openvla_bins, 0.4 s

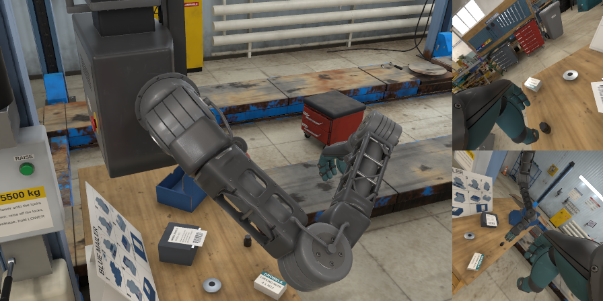R 279 79 1133, 9 82 56, -53 -44 72, 43, tips 15 18 124, 21 75 125, 4 76 125, -13 76 122. L 66 209 1468, -2 86 51, -46 -46 76, 51, tips 15 -14 124, 21 -80 125, 4 -80 126, -13 -80 122. Base. Camera 1879, 1 -86 -51

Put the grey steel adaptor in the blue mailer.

128 128 128 128 128 128 113 128 128 128 128 128 128 128 128 128 128 128 128 128 146 136 128 128 128 136 128 128 128 128 128 128 128 128 128 128 128 128 128 128 128
